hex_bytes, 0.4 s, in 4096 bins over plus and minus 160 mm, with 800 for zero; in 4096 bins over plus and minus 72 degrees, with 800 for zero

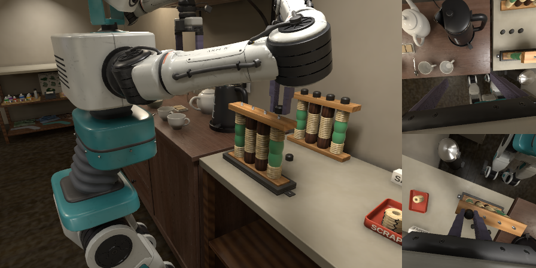R 209 206 694, 0 100 0, -67 0 74, 26. L -48 129 1065, 0 100 0, 56 0 -83, 128. Base. Camera 443, -1 37 93, 100 2 0

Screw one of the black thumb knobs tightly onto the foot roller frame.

805817881800800800FF2800800800800800800000800800800
